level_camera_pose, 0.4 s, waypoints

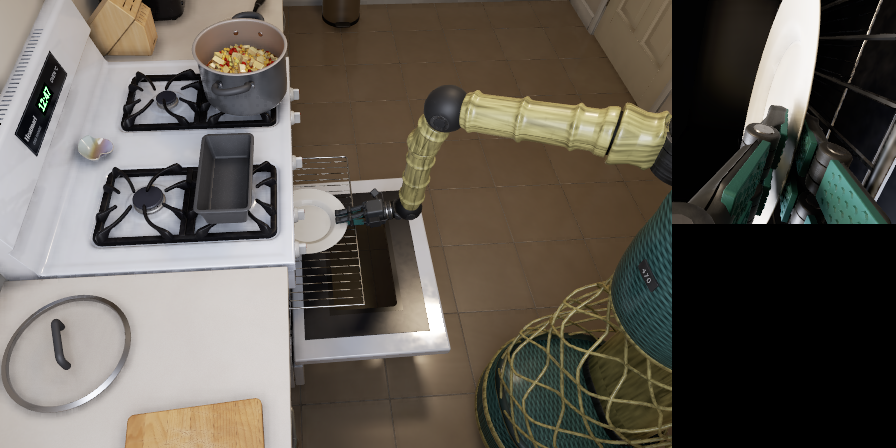R 45 1375 1017, -98 20 -6, 20 98 2, 8. Camera 1628, 2 81 59, 100 -2 0
R511844504402520494520598502008

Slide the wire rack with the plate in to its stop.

R512843504402520494520598501015
